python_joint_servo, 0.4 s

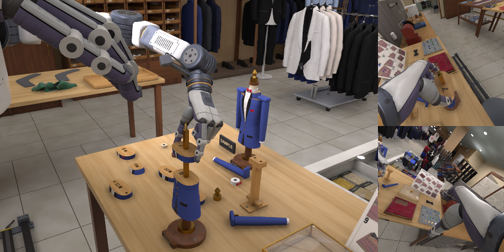R joints 112 99 -79 114 103 -65 -2, 448 -431 1366, 32 11 -94, 89 32 34, 96, tips 15 -12 123, 21 106 124, 4 106 125, -13 107 122, -28 104 102. L joints 85 31 -96 82 120 -49 -15, 554 12 1101, -36 -21 -91, -51 86 0, 52, tips 16 -2 125, 15 -92 126, 6 -45 62, -10 -43 56, -22 -41 51. Torso joints 855. Camera 551 -670 1458, 1 92 -40, 100 -1 0
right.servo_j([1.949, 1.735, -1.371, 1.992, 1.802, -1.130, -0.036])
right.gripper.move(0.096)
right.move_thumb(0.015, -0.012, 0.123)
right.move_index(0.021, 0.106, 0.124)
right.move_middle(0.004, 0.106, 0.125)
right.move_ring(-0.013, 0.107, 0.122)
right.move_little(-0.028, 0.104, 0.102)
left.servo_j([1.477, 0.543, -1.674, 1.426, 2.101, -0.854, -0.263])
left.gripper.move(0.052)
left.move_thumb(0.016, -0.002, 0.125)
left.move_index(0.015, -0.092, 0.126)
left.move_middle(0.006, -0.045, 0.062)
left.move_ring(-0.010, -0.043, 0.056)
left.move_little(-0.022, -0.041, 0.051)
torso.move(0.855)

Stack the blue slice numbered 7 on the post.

right.servo_j([1.950, 1.735, -1.369, 1.992, 1.803, -1.131, -0.035])
left.servo_j([1.382, 0.519, -1.695, 1.372, 2.089, -0.793, -0.343])
left.gripper.move(0.036)
left.move_thumb(0.016, -0.023, 0.125)
left.move_index(0.016, -0.072, 0.126)
left.move_ring(-0.010, -0.044, 0.055)
left.move_little(-0.021, -0.041, 0.052)
